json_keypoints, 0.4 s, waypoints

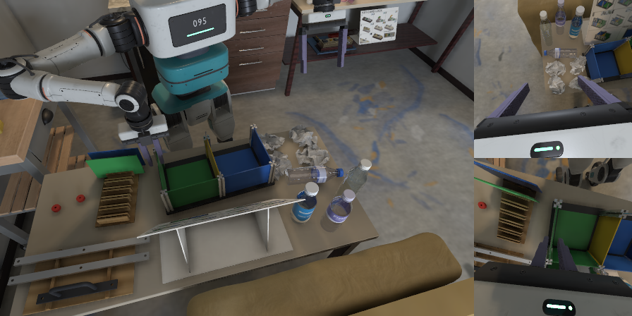R 361 -307 941, 0 0 -100, 25 97 0, 24. L 429 311 1109, 42 -12 -90, -29 -96 0, 128. Base. Camera 939 -373 1616, -52 34 -79, 54 84 1
{"right": {"points": [361.3, -307.1, 1060.7, 355.8, -328.5, 940.7, 366.9, -286.0, 940.7]}, "left": {"points": [379.0, 325.8, 1217.1, 407.4, 240.1, 1108.8, 450.7, 381.6, 1109.3]}, "base": [0.0, 0.0, 0.000]}

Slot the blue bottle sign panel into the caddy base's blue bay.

{"right": {"points": [361.4, -307.1, 1060.0, 356.1, -328.5, 940.0, 366.7, -285.9, 940.0]}, "left": {"points": [379.2, 325.5, 1217.9, 407.7, 239.7, 1109.7, 450.5, 381.4, 1109.8]}, "base": [-5.0, 0.0, -0.012]}
